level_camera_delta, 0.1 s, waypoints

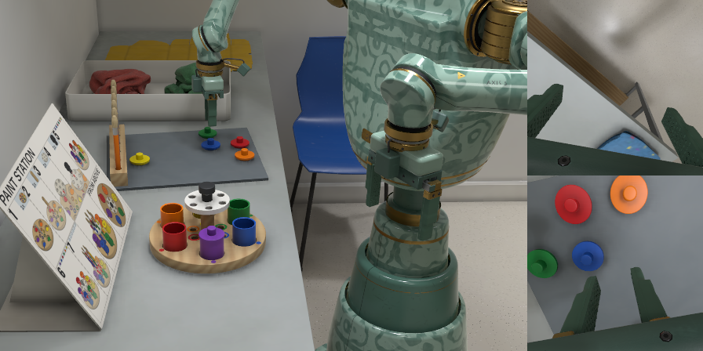R -124 733 1783, -1 100 0, 23 0 -97, 35. L 216 571 1013, -1 100 0, 54 0 -84, 110. Base. Camera 843, 1 45 89, 100 -1 0

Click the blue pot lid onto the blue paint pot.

R497526537499505499500 L500500501500500499500 B500500500
